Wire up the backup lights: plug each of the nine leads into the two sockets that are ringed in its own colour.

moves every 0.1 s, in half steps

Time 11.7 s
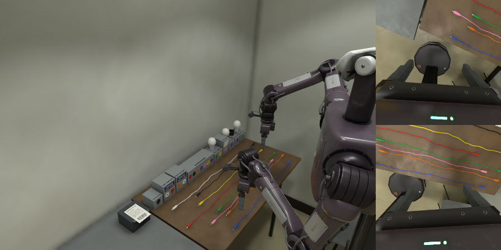C528 R601710592500600500534500594110e662602571 L557718488500600500534500594110e593697411

R502498496 L501498497
L498500497501500502500
L482500495503498508500
L457502492504496517500e484500489
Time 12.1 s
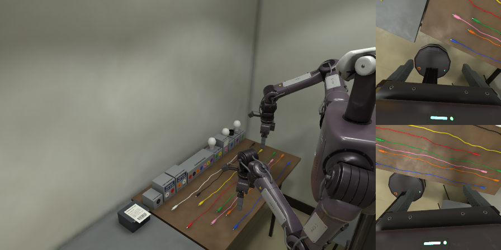C528 R601710592500600500534500594110e662602571 L554718487496600501533501594110e592697410

L427502490507494526500e478500481
L404498488513494535500e468498468
L389490486517494541500e459496458
L383480485523496543500e453492452
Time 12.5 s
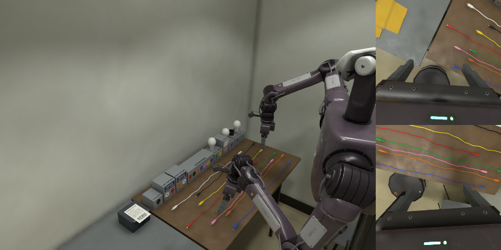C528 R601710592500600500534500594110e662602571 L531718485469594510529499596110e586696403

L386470485526502540500e448488445
L396462486528506537500e446482442
L413458482528510529500e446476442
L433460477526514522500e451472441
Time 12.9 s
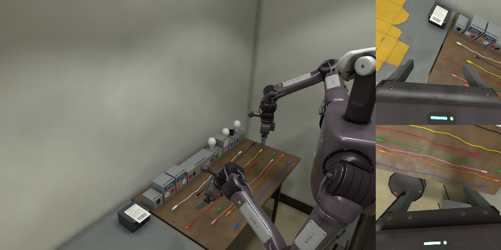C528 R601710592500600500534500594110e662602571 L511711483449581528534489593110e574693390

L451464472522516512500e456470443
L470470467517516504500e462470451
L485476465512514497500e468470457
R503498498 L493484464508512495500e473474465
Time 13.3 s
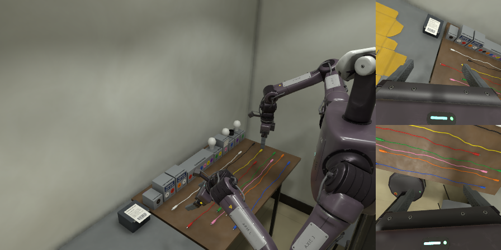C528 R601710592500600500534500594110e662602571 L503704475451574546546477586110e566686378

L498488468506508494500e479480475
L501494476501504494500e487486487
L501496487501502497500e492492495
hold
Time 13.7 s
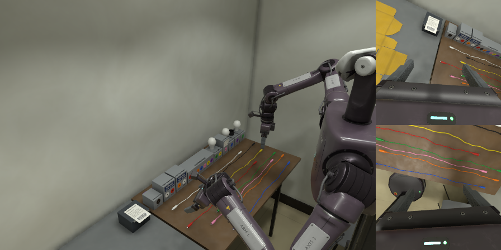C528 R601710592500600500534500594110e662602571 L503703471454575549548474584110e563683374

hold
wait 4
L502498496
L504498495
hold
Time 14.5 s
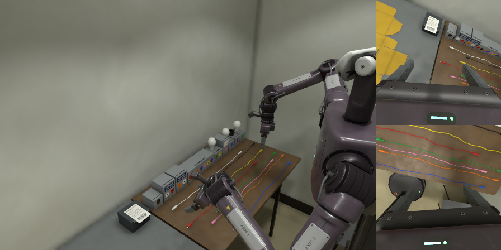C528 R601710592500600500534500594110e662602571 L503703471454575549548475584110e563683373

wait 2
L501498497
R497502495501498502500
R488508489500496504500
R478514483501494509500
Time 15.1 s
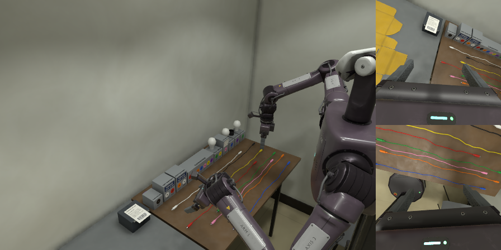C528 R600711591499600500533500594110e662603572 L503702471454575549548475584110e563683373

R467520478502492511500e504538509
R456524471502492515500e506550510
R445526466503490519500e508560509
R436526463502490522500e505568508
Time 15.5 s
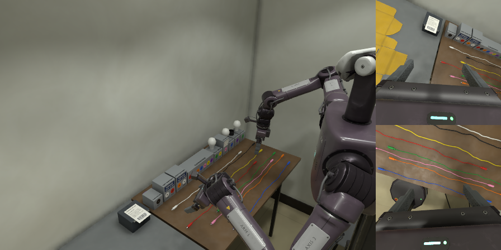C528 R591716587489599501528502596110e663613573 L503703471454575549548475584110e563683373

R427524456503492524500
R421520451506492527500
R414512448505494530500
R412504447506498532500e501596490
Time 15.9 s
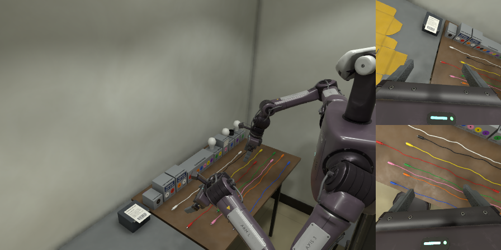C528 R571722576468595503520504598110e664629574 L503703471454575549548475584110e564682373

R413496449506502532500e501604483
R416488454506506532500e498602475
R419478459506512532500e496600467
R427472461506516527500e492598462
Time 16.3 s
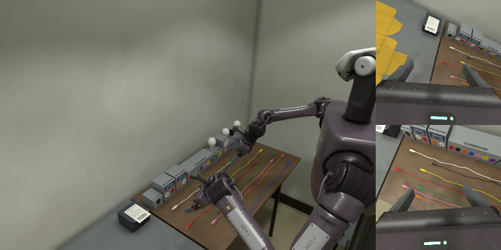C528 R552720566447584509524504597110e664651569 L503702471454575549548475584110e563683373

R439468468505518526500e488594455
R449464476503522524500e489588450
R460466483500526519500e486582445
R472468489498526515500e484574441
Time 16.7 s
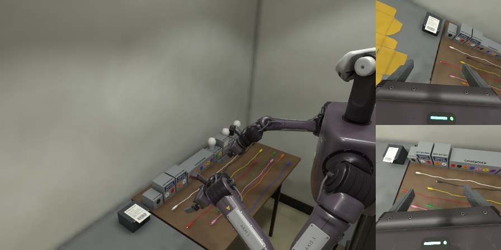C528 R540713561436574521539508592110e661670558 L503702471454574549548475584110e563683373

R481470493498526511500e484568439
R492476495497526507500e483560440
R500480496496526505500e483550444
R505486497495524503500e485542448
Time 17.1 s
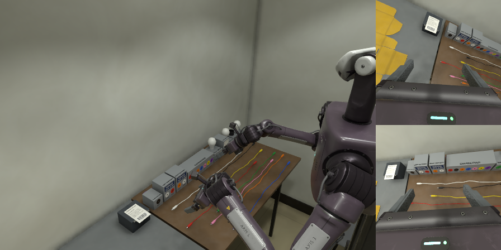C528 R537708561436571531554512583110e658684545 L503702471454575549548475584110e564683373

R509490499494520502500e486536452
R511494498493518500500e486528459
R511496498493516500500e486520466
R511496498494512499500e488514474
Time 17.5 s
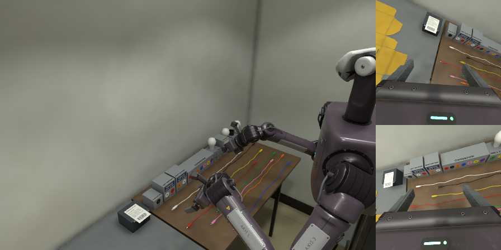C528 R539706561442572537567517572110e656690535 L503702471454575549548474584110e563683373

R509498496496508498500e491510482
R506498498e495506492
Re496502500
hold
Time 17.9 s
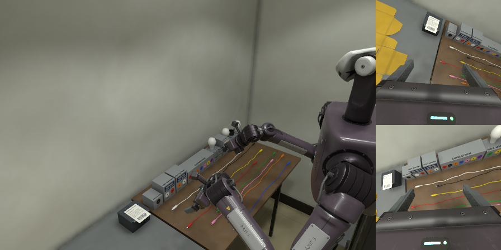C528 R540706560444574538570518569110e655692532 L503703471454575549548474584110e563683373

hold
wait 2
R502498496
hold
R503498498
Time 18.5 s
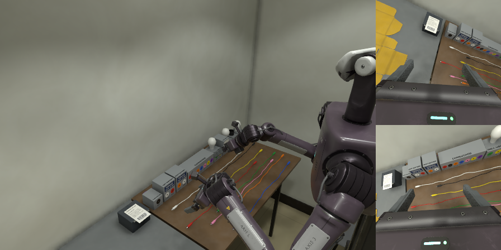C528 R540706560444574538570518569110e655692532 L503702471454575549548474584110e563683373

hold
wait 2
B505495494
B513486485
R500500504 B522476474
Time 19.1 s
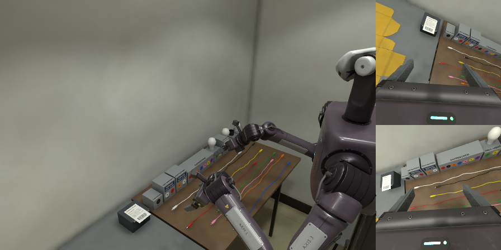C528 R541705564444573539571518568110e655692535 L503702475455574550550474583110e561683378

B530467465
B536460458
B539456454
B540455451
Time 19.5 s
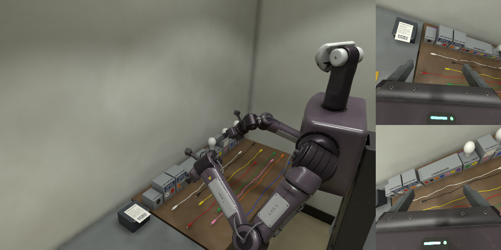C528 R548706598450574545579518559110e658692553 L499703516462575555560474576110e545683410

B539456452
B536459455
B532463461
B526471468
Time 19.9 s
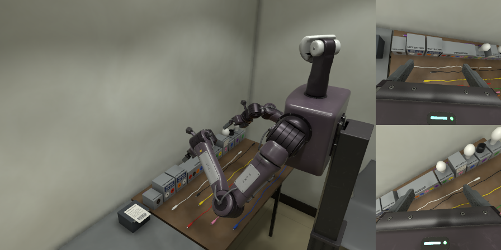C528 R563706633456574552586518547110e665692572 L502703558470575559570475567110e533683446

B519480478
B510490488
hold
hold
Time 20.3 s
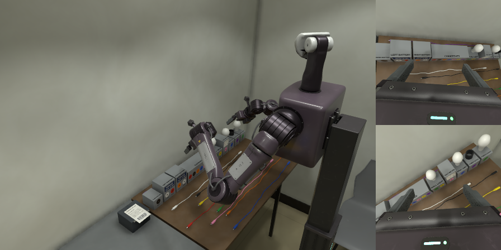C528 R568706643459574553588518543110e668692578 L505703571473575561573475564110e530683458

hold
hold
hold
hold
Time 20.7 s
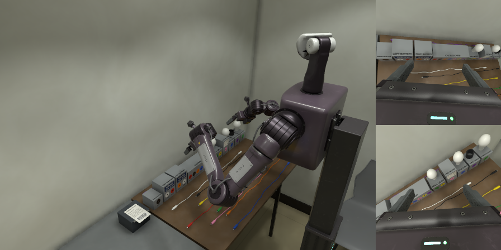C528 R568706642459574554588518543110e668692578 L504703570473575561572474564110e530683458

hold
hold
hold
hold
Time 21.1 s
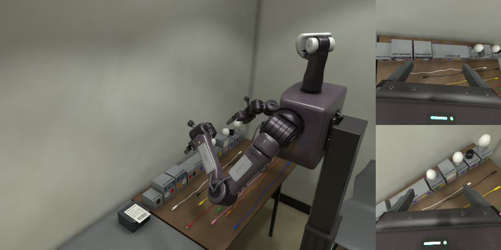C528 R568706642459574554588518543110e668692578 L505702570473574561572474564110e530683458

R502502499 L502502499
R500512500e495512503 L500512500e499512503
R500524500e494528502 L500524500e498526504
R502534499e497538502 L502536499e499536503
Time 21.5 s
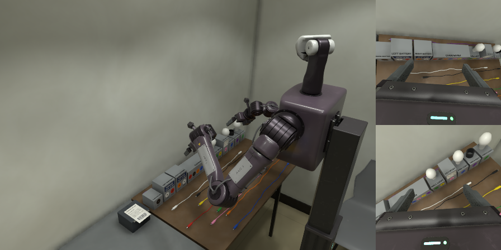C528 R568709642459574554588518543110e668694579 L504706570473575561572475564110e530686458

R502544499e505536508 L501544497e502540499
R502548496e506534510 L502548496e502542496
R502546496e504536507 L502546496e501540497
R501540497e498538504 L502540499e498540501
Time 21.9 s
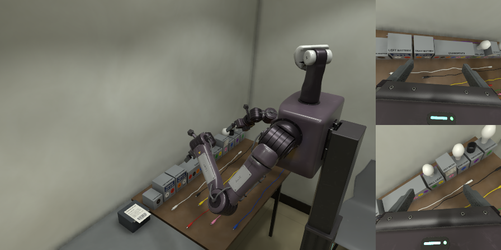C528 R568718642459574554588518543110e670702580 L504715570473575561572474564110e531695457

R502534499e494542502 L502536499e499540506
R502536499e493542500 L502536499e499540506
R502538499e496542500 L501536497e498540504
R501540497e498540504 L501540497e499540503
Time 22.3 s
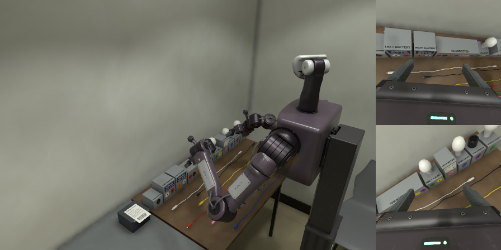C528 R568727642459574554588518543110e669711580 L504724570473575561572474564110e531704457

R501538497e497540502 L501538497e499540503
R502538499e496540500 L502538499e499540503
R502538499e497540502 L502538499e499538503
R501538497e497540502 L501538497e499540503
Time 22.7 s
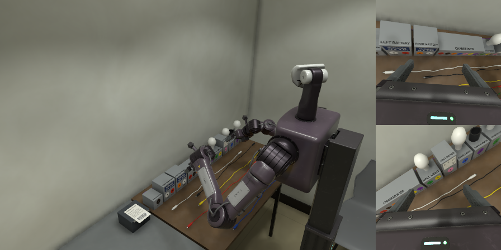C528 R568736642459574554588518543110e670720580 L504733570473574561572474564110e531713457

R501534497e493544500 L501534497e498540504
R502524499e481550493 L502524499e495538510
R502510499e484532494 L502512499e496522509
hold
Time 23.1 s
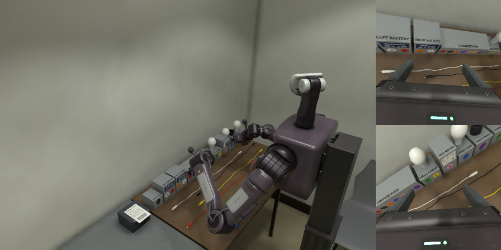C528 R568743642459574554588518543110e667729578 L504740570473575561572474564110e530720458

hold
hold
hold
R502502499500500500491 L498500497500498500490
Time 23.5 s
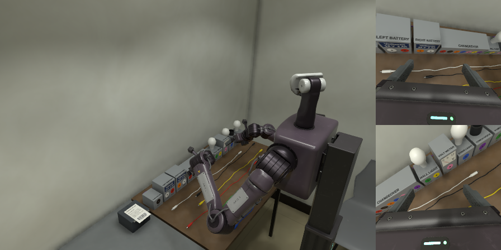C528 R568743642459574554588518543110e668729578 L505740570473575561572474564110e530720458

R504506507499506498500 L493506493497490499500
R509510513498514497472 L486514485494478499469
R515518524494522494500 L478524476492464498500
R520526535492528491466 L471532469489452498460
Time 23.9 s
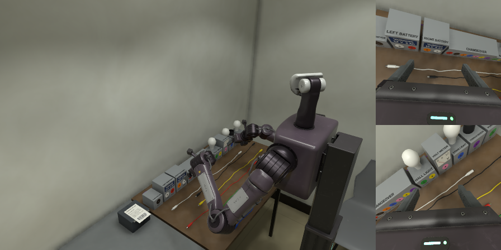C528 R570746646466576556593516534082e667728581 L501743567464577552561477576100e532721460

R521530541490534492500 L467534467487444494460
R525532543489538490476 L467536467486442493460
R526534545487540491500 L467538464487442491473
R525536543486540493486 L469536463489442490476
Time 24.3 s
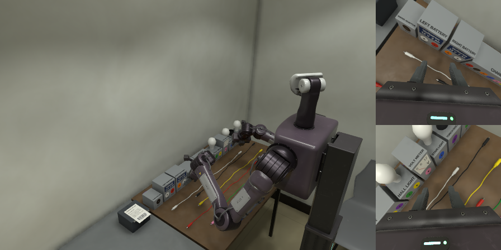C528 R575752654485582556599512509044e660728586 L494750561452583529527483595050e539726469

R524534541487542494500 L471536462489442490500
R523532540487542494492 L471536462491440489493
R523532540485540495500 L472534463492440488500
R523534540485540498500 L473534465494442487496
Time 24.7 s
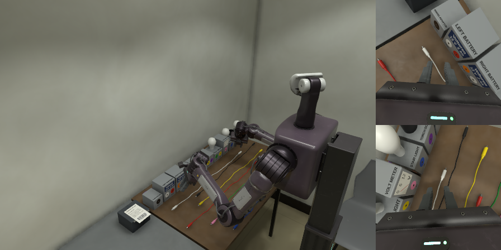C528 R581762665508589546596506472024e650727590 L486760552454589496475491596026e543728477

R522532538486540500500 L474536467497442488500
R520530535488538500500 L475534468499442487500
R517524530488532500500 L479532471501446487500
R515518524491526501497 L482528476502452489500
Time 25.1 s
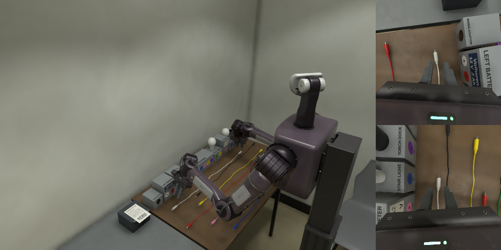C528 R585769674519593532584501446024e641724595 L481768546470593478435497576022e542726483

R510512515494518502500 L485520481502464492500
R507508507496512500500 L491512487501478494500
R504502502498506501500
L500500496500498500500
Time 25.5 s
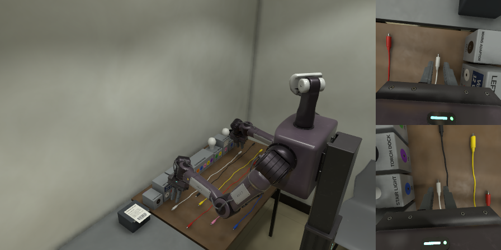C528 R586771677522594526578500437021e638722597 L479771543479594473422501562022e541725485

hold
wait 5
L502498499
hold
hold
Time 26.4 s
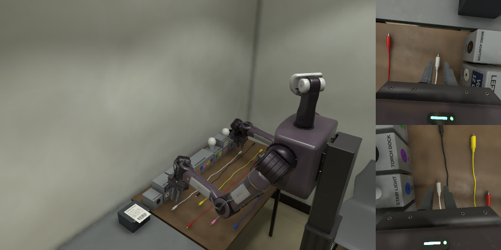C528 R586771677521594526578500437021e638722597 L479771543479594473422500562022e540725485

hold
R501514497502502499497 L501514497501500502496
R501530497 L502532496
R502540499 L501544494
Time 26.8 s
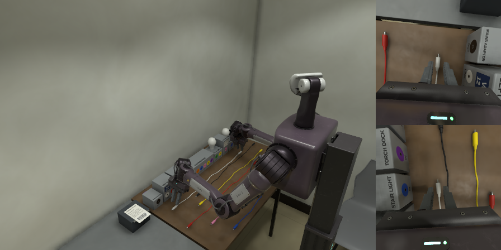C528 R586776677522594527577500437021e638722597 L479776543478594473422500562022e540725484

R501544497 L500546496
R501538497 L500538496
R501526497 L501526497
R501510497 L502512499
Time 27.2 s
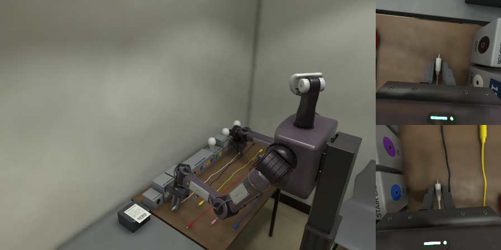C528 R586783677522594527577500437018e637722597 L478783543478594473422500562018e539724483

hold
R501504497
R501504497500500500482 L502504499500498500482
hold
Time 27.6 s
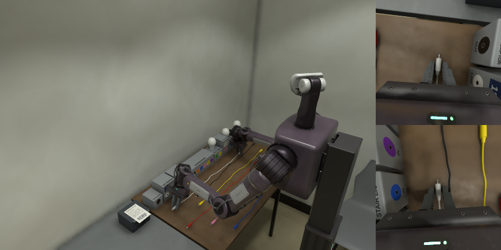C528 R586783677522594527578500437018e637722597 L478783543478594473421500562018e538724483

hold
hold
hold
hold
L500504500502502499500
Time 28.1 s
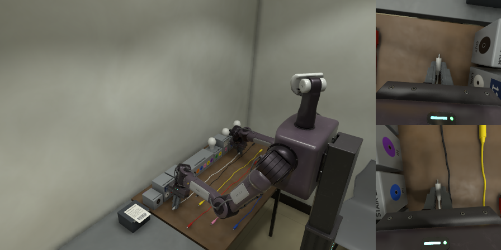C528 R587783677522594527577500437010e637722597 L479783543478594473421500562010e538724484

hold
hold
R496480493 L501488502
R489454486500498500500 L502470503
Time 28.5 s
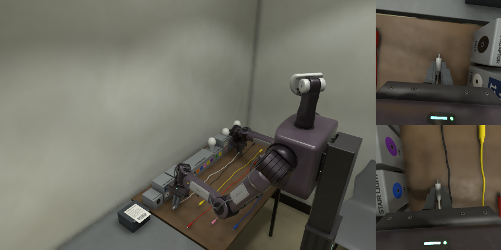C528 R586782676522594527578500437010e637722597 L479783543479594473422500562010e539724484

R477424467504490500500 L508446505501510502500e506500510
R462410444509478499500 L510436505501520502500
R447414425511468498500 L508448502501532502500
R433426414513462499500 L506468501504542502500
